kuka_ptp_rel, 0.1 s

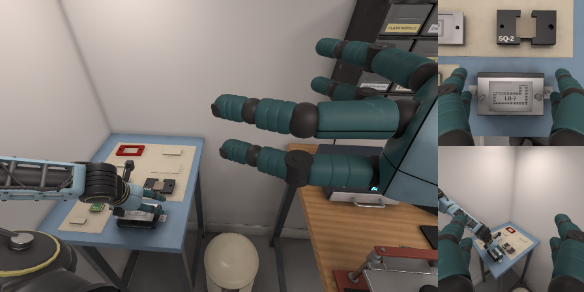R joints 71 20 -33 139 67 -66 119, 296 86 499, 25 96 -10, 96 -25 10, 112, tips 19 -66 131, 19 66 131, -19 66 131, -19 -66 131. L joints 48 115 -84 138 47 -45 165, 319 448 46, 37 20 -91, 47 -88 0, 112, tips 19 67 131, 19 -66 131, -19 -66 131, -19 67 131. Torso joints 673. Base. Camera 124 47 581, 65 41 -64, 53 -85 0

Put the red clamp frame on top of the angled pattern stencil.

L: PTP_REL {A1 0.28, A2 0.97, A3 2.06, A4 -0.84, A5 3.75, A6 -0.05, A7 -3.10}
L: GRIP(111.5)
